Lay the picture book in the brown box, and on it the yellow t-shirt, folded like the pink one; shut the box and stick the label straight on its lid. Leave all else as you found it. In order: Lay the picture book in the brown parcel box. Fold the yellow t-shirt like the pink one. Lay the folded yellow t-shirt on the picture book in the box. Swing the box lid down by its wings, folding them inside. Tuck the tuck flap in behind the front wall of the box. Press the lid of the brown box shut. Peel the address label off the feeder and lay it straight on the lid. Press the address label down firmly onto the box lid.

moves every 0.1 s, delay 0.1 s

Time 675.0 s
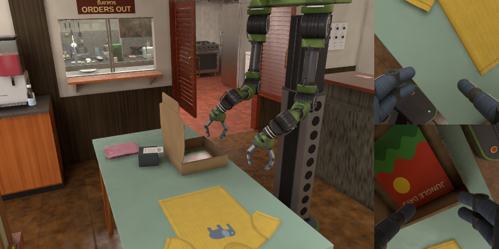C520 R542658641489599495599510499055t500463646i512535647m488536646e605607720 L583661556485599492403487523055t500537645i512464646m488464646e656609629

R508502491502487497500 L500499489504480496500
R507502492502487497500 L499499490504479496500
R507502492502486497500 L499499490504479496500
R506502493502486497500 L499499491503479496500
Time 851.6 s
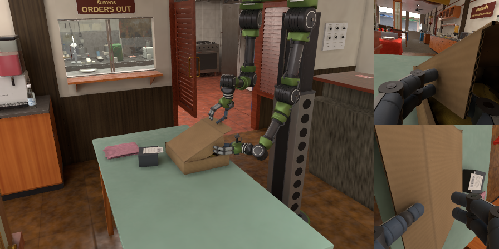C520 R543645667444579476427439469035t500476644i512527647m488527646e604602750 L541672627400499493493497600000t500510645i512494646m488493647e637601642

R502512501t500493502
R502512501500500500500t500492502
R501512501t500491502
R500512500500500500500
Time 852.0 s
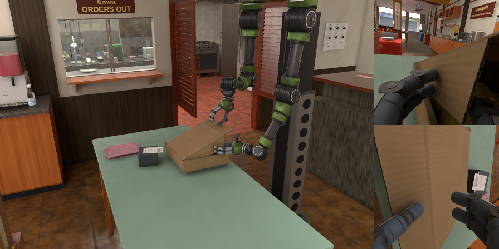C520 R544648668444580476427439468037t500473645i512527647m488527646e605602750 L541672627400499493493497600000t500510645i512495646m488492647e637601642

R499512500t500492501
R498512500t500492501 Lt500489495i500503499m500510496
R498511500500500500500
R497511499
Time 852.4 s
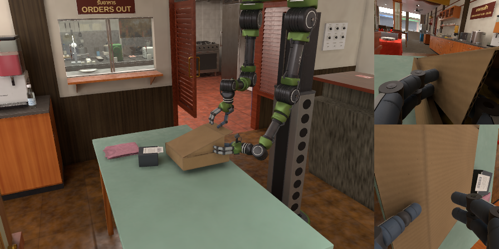C520 R543652667445580476427440468039t500471645i512527647m488527646e604602750 L541672627400499493493497600000t500510645i512495646m488491647e637601641

R496512499500500499500
R495511498
R494511498t500494502
R493510498
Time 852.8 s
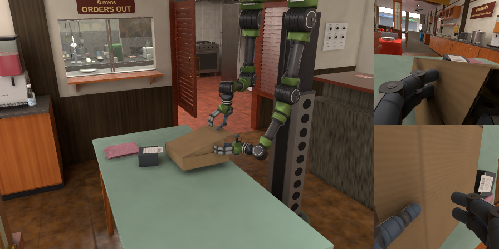C520 R542654667446581476426441468040t500471645i512527647m488527646e603602748 L541672627400499493493497600000t500510645i512494646m488491647e637601641

R493509498
R494508499
R495507499
R496506499
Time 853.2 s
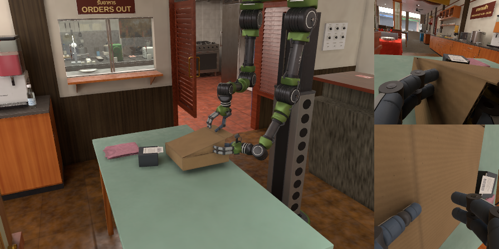C520 R540656666446581476426441468039t500471646i512527647m488527646e603602747 L541672627400499493493497600000t500510645i512494646m488491647e637601642

R497505500
hold
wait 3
R500501501
R500499501
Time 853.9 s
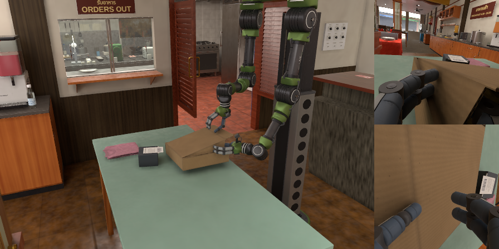C520 R539657665446581476426441468039t500471646i512527647m488527646e602602746 L541672627400499493493497600000t500510645i512494646m488491647e637601642

R501498501
R501497501t500494501 Lm500511495
R502496501
R502495502
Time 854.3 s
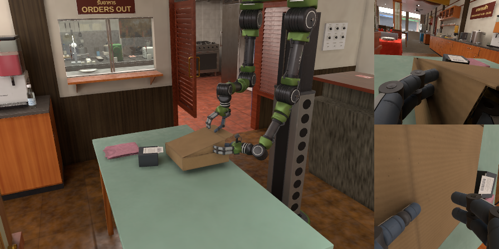C520 R539656665445580476426440468040t500470646i512527647m488527646e602602747 L541671627400499493493497600000t500510645i512494646m488491647e637601642

R503494502t500495500
R503494502
R503494502t500496500
R502494502
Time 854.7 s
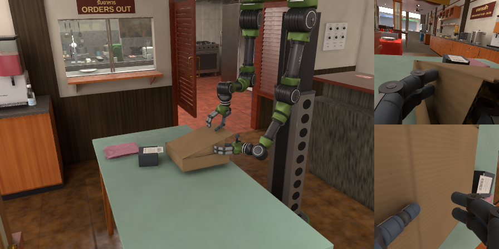C520 R540654666445580476426440468041t500469646i512527647m488527646e603602747 L541671627400499493493497600000t500510645i512494647m488492647e637601642

R502494502t500497500
R502494502
R503494502t500498500
R503494502
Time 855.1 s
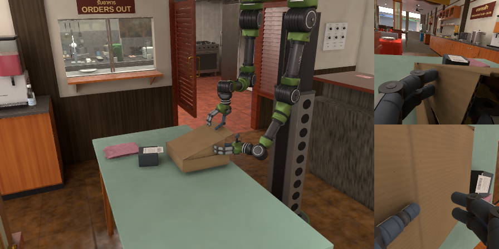C520 R540652666445580476426440468041t500469645i512527647m488527646e603602747 L541671627400499493493497600000t500510645i512494647m488492646e637601642

R502494502t500498501
R502495502
R502495502t500499501
R502496501
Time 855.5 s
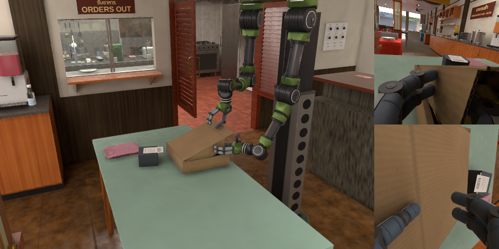C520 R541650666445580476426440468040t500470646i512527647m488527646e603602747 L541671627400499493493496600000t500510645i512493647m488492646e637601642

R501496501t500499500
hold
hold
R501499501
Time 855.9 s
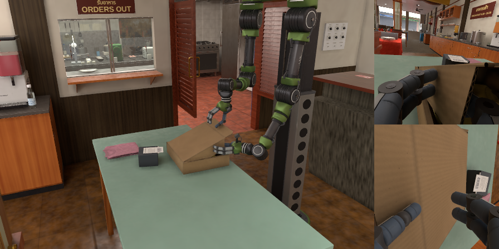C520 R541649666445580476426440468040t500470646i512527647m488527646e603602747 L541671627400499493493496600000t500509645i512493647m488493646e637601642

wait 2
Rt500499500
Rt500495500i500504500m500504501
R501497499t500487499i500511499m500511500 L501499501499500501500
R502494498t500485499i500510500 L500498501499501501500
R503491496500501500500t500486500 L500497500498501502500
R503489494500501501500t500490500 L500497500498502503500t500490496i500505498m500509497
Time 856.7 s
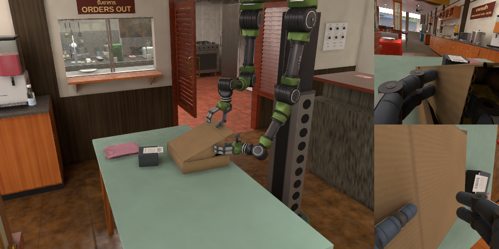C520 R541648666445580476426440468058t500462645i512536647m488536647e603602747 L541671627400499494494497600000t500509645i512493647m488493646e637601641

R503486492i500501500 L500496500498502503500
R504485490499501502500 L500496500498502503500
R504484488t500498500 L500496500497502503500
R504485488499501502500t500505500 L500496500497502504500
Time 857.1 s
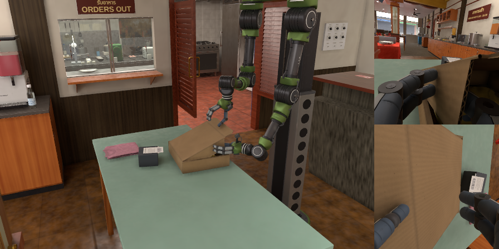C520 R542643662444579477427439470067t500454645i512538647m488538646e602601745 L541670627400495496496500600000t500510645i512493647m488493646e635601640

R504485487t500506500 L500496500497502504500
R504486486500501502500t500506500 L500496501497502503500
R505487485499501502500 L499496500497502503500i500506497m500507497
R506488485 L499495500497503504500
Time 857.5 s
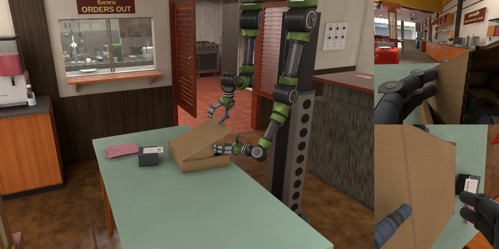C520 R543639658442578477428438471061t500460645i512538647m488538646e600601741 L540669627400492498498503600000t500510645i512493647m488494646e633600638

R506489485499501502500 L499494500498503504500
R505490485 L499494500498502504500
R506491484500501502500 L499494500498502504500
R506491484 L499495500498502504500
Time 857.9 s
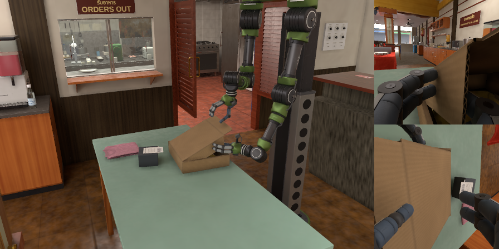C520 R545635651440577477429436472060t500461645i512538647m488538646e599600737 L540668626401487501500506600000t500510645i512493647m488494646e629599635

R507492483499500502500 L499495500499502504500t500489495m500506499
R506493483 L499494500499502503500
R506494484499501501500 L499494500499502503500
R506495486499501501500 L499494500498502503500
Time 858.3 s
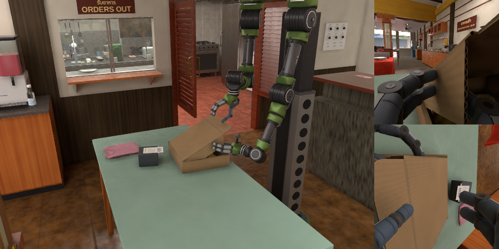C520 R547632645439576477430434473060t500461645i512538647m488538646e598600732 L539666626401483503502508600000t500510645i512493647m488494646e626598632

R505496488 L499495501
R504497491 L500496501499501502500
R503498495500500501500
hold
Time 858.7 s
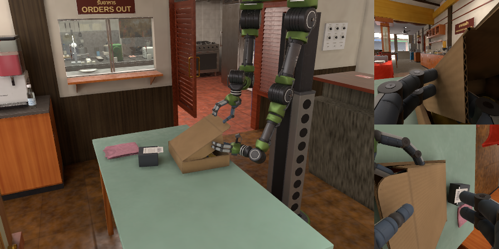C520 R548631641438575477430434473060t500461645i512538647m488538646e598599729 L539665626402481505503509600000t500510645i512493647m488494646e624597630

hold
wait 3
L500498502
R500498502
L500498502
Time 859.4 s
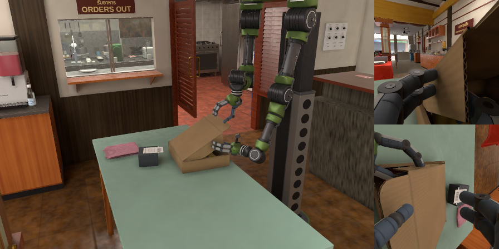C520 R548631641437575477430433473060t500461645i512538647m488538646e598599729 L539665626402481505503509600000t500510645i512493647m488494646e624597630

hold
hold
R502501501 Lt500487494i500508497m500507497
R503502501 Lt500483491i500511495m500510495
R504503502
